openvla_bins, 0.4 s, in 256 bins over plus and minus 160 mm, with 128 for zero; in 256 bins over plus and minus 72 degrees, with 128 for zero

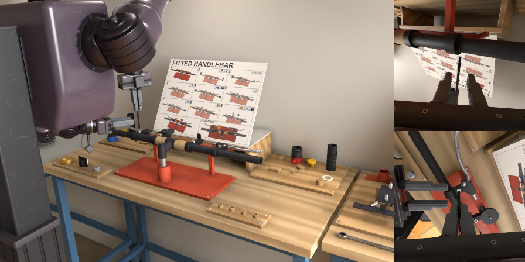R -210 -86 1320, 6 95 32, 84 -22 49, 4. L -244 -35 1329, 91 -10 41, -42 -27 87, 25. Base. Camera 545, -5 -95 -32

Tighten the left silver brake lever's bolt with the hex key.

129 128 129 126 96 117 1 128 128 128 128 128 128 57 128 128 128
